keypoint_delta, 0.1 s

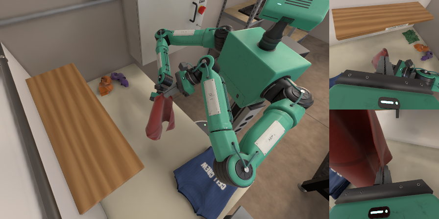R -11 735 487, -23 52 -82, -96 1 28, 2. L 37 519 458, -73 67 -11, -15 0 99, 3. Base. Camera 1776, 4 81 58, 100 -5 0

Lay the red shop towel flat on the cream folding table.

R500500500496500501504500499 L500500500500500496499500505 B500500500
